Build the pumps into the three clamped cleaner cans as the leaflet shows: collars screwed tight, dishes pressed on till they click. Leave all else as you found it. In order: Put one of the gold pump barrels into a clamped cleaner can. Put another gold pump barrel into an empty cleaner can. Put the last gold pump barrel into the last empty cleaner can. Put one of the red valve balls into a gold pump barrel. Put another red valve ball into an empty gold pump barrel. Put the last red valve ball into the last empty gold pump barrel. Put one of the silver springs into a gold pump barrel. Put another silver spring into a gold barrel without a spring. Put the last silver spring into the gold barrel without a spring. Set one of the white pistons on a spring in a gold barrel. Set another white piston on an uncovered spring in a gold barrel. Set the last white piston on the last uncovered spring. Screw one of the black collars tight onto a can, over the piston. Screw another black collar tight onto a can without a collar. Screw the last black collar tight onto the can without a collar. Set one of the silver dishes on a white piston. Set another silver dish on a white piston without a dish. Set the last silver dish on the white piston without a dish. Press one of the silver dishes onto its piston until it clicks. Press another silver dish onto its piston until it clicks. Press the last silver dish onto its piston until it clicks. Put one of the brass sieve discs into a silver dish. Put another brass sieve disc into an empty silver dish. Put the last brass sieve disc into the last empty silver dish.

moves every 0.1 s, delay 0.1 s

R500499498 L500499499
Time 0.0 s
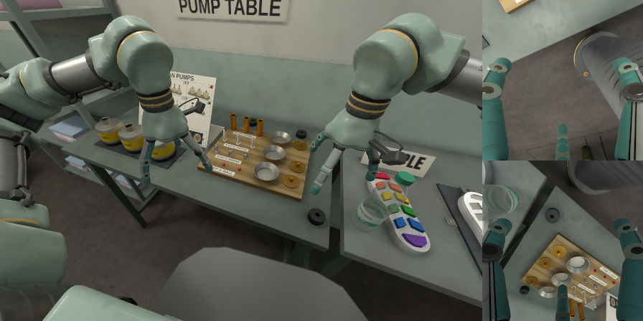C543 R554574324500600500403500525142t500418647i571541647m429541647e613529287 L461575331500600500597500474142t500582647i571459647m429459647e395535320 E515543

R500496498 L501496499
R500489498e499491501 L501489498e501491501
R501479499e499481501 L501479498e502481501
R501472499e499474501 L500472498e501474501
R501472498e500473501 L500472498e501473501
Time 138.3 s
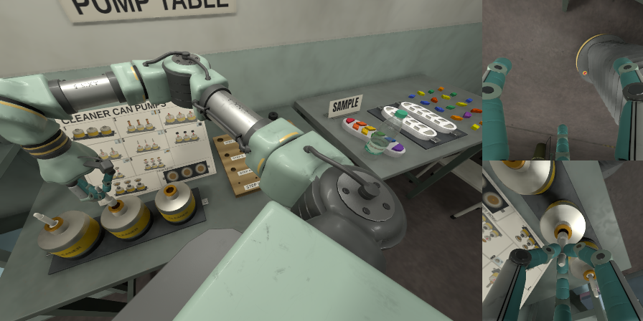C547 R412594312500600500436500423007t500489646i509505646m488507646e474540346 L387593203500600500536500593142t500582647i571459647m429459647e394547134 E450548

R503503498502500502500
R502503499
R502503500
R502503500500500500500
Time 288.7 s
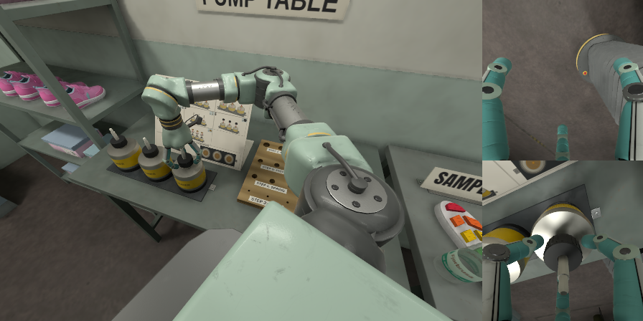C547 R452612356500600500543500410059t500462646i533519646m468519646e522554367 L386593203500600500536500593142t500582647i571459647m429459647e393548134 E450548

R501499499500431500500
R501499499500431500500
R501499499500431500500
R502499500500431500500
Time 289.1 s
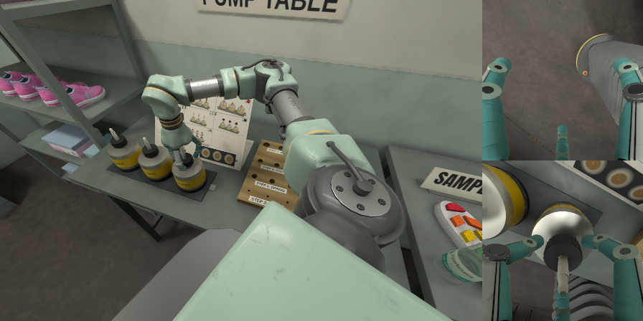C547 R452612356500600500594500467059t500462646i533519646m468519646e521550367 L386593203500600500536500593142t500582647i571459647m429459647e393548134 E450548

R502499500500431500500
R502499500500431500500
R501498500500431500500
R501498500500431500500
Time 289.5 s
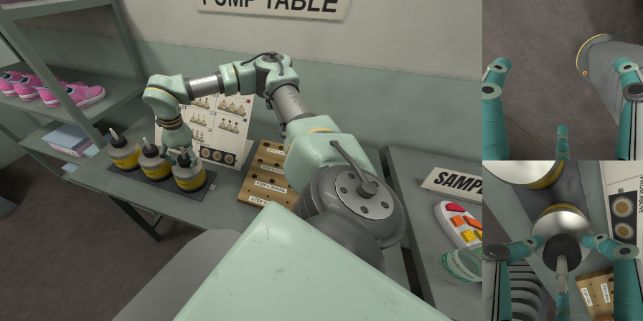C547 R452612356500600500590500544059t500462646i533519646m468519646e521546367 L386593203500600500536500593142t500582647i571459647m429459647e393548134 E450548

R501499499500431499500
R501499500500431500500
R501499499500431500500
R501498500500431500500
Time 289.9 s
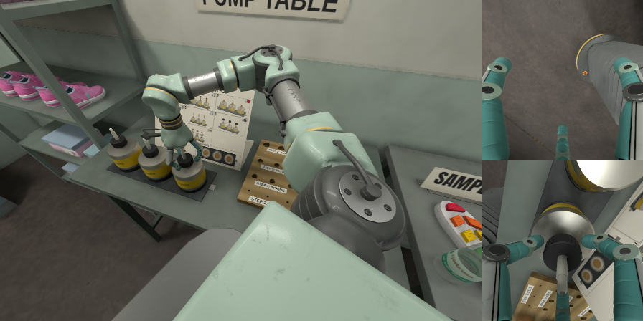C547 R452612356500600500532500595059t500462646i533519646m468519646e521542367 L386593203500600500536500593142t500582647i571459647m429459647e393548134 E450548

R502499499500431499500
R502499500500431499500
R501499500499435500500
R501498500499453500500
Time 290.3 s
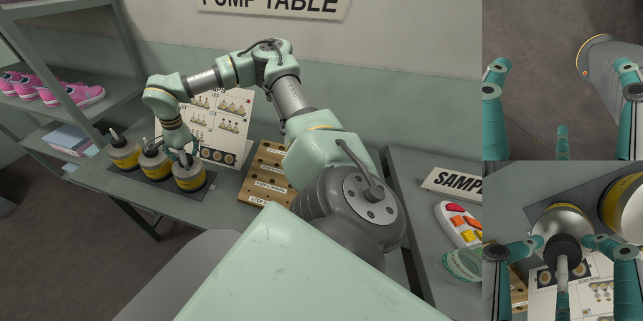C547 R452612356501600501456500590059t500462646i533519646m468519646e520538366 L386593203500600500536500593142t500582647i571459647m429459647e393548134 E450548

hold
R501499500500491500500
R501499500
hold
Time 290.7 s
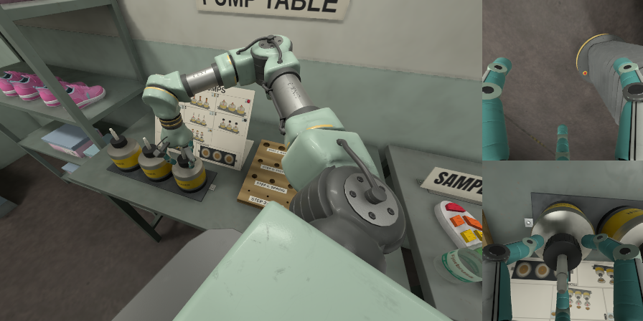C547 R452612356500600500430500571059t500462646i533519646m468519646e520537366 L386593203500600500536500593142t500582647i571459647m429459647e393548134 E450548

hold
R502499500500501500500t500505500i496498500m504498500
R502499500500502500500
R502499500500505500500i496498500m503498500
R501499499500507500500t500504500i496498500m503498500
R501499499500511500500t500504500i496498500m503498500
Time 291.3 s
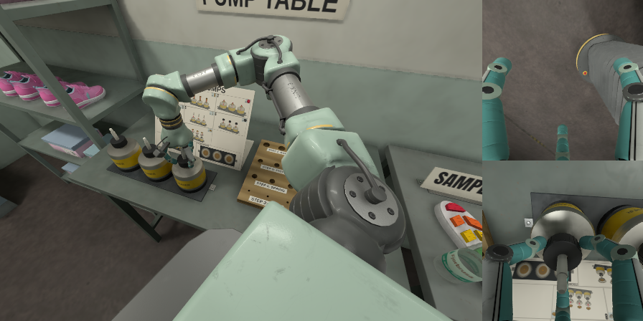C547 R452612356501600500431500573051t500467646i529517646m471517646e520537366 L386593203500600500536500593142t500582647i571459647m429459647e393548134 E450548

R501499499500516500500t500505500i496498500m503498500
R501499500501527501500t500499500i501500500m500499500
R501499500501538501500t500503499i496498499m503497499
R501499500500551500500
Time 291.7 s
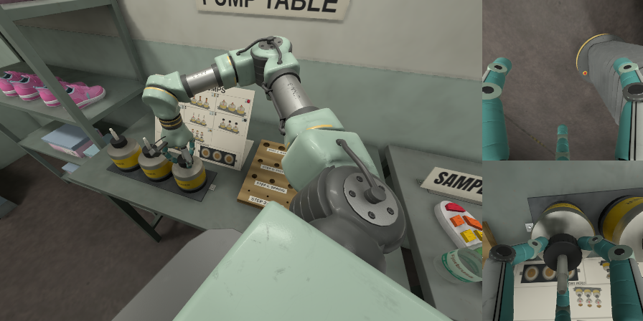C547 R452612356501600500445500583048t500469647i528516647m473517646e520538366 L386593203500600500536500593142t500582647i571459647m429459647e393548134 E450548

R501499500500559500500t500505499i495498499
R501499500500565500500
R501499500500567501500
R501499500500568501500t500504499m503497499
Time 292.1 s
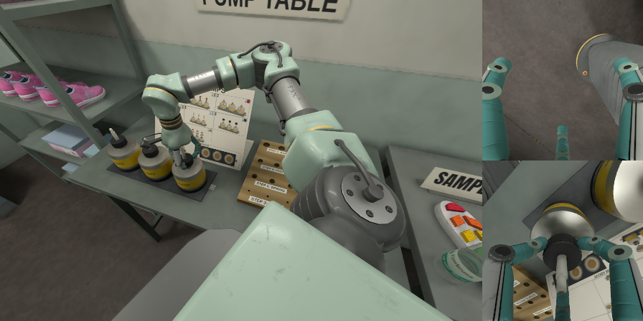C547 R452612356501600500504500600047t500469647i527515646m473516646e520540367 L386593203500600500536500593142t500582647i571459647m429459647e393548134 E450548

R501499500500568500500
R502499500500568500500
R501499500500568500500
R501499500501568500500
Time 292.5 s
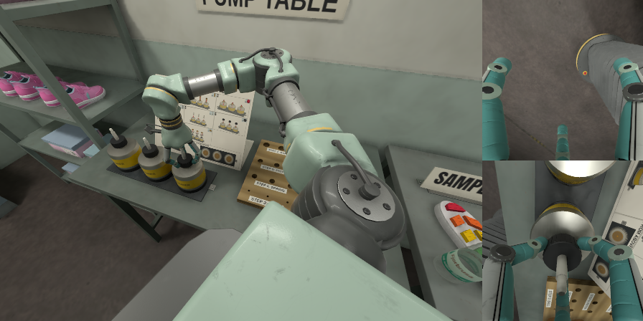C547 R452612356500600500573500569047t500469647i527516647m473516646e521544367 L386593203500600500536500593142t500582647i571459647m429459647e393548134 E450548

R501499500501568500500
R501499500501568500500
R501499500500568500500
R501499500500568501500
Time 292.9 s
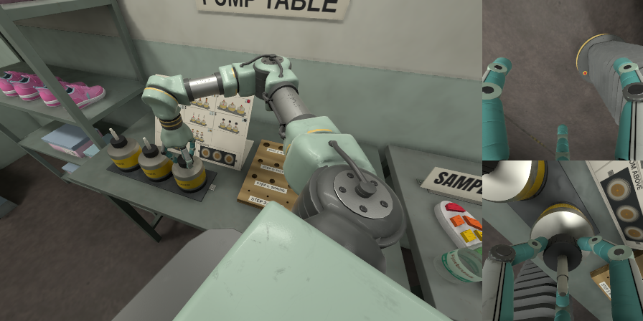C547 R452612356501600500600499498047t500469647i527516647m473516646e521548367 L386593203500600500536500593142t500582647i571459647m429459647e393548134 E450548

R501499500500568501500
R502499500501567500500
R501500500500567500500
R501500499500568500500
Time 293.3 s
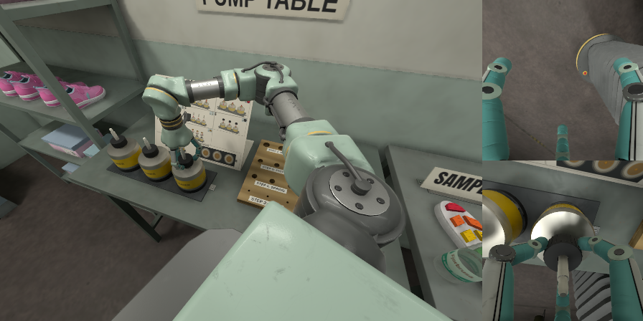C547 R452612356500600500570500429047t500469647i527516647m473516646e522552367 L386593203500600500536500593142t500582647i571459647m429459647e393548134 E450548

R501499500500568500500e499518499
R501499500500568500500
R501499500500568500500
R501499500501568500500
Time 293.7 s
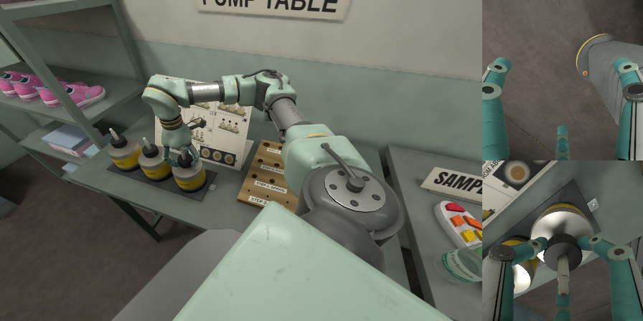C547 R452612356500600500501500400047t500469647i527516647m473516646e521557367 L386593203500600500536500593142t500582647i571459647m429459647e393548134 E450548

R501499500501568500500
R501499499500567500500
R501499500500568501500
R501499500500568501500
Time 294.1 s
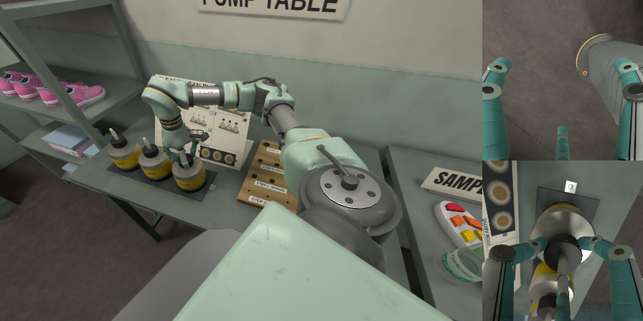C547 R452612356501600500430501428047t500469647i527516647m473516646e521562367 L386593203500600500536500593142t500582647i571459647m429459647e393548134 E450548

R501499500500564500500
R501499500500546500500
hold
R501499500
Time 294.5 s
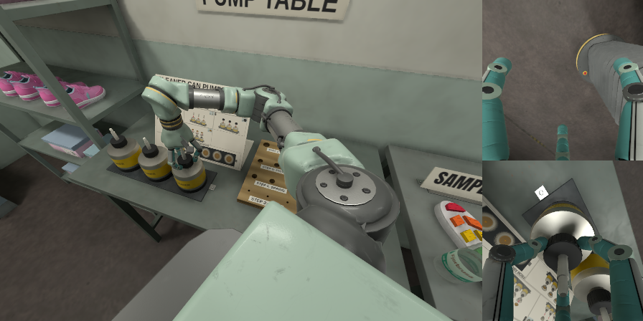C547 R452613356500600500400500491047t500469647i528515647m473516646e520567366 L386592203500600500536500593142t500582647i571459647m429459647e393548134 E450548

hold
R501499500500501500500
hold
hold
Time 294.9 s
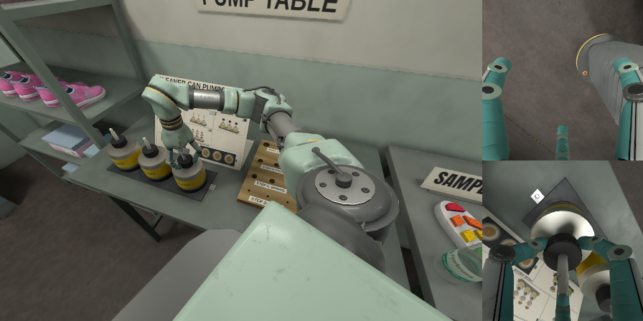C547 R452613356500600500400500499047t500469647i528515647m473516646e520568366 L386592203500600500536500593142t500582647i571459647m429459647e393548134 E450548

hold
R501499500500498500500t500502499i497500499m501498499
R501499500500496500500t500501500i499500500m501500500
R502499500500493500500t500499500i501501500m499501500
R502499500500489500500t500497500i503501500m497502500
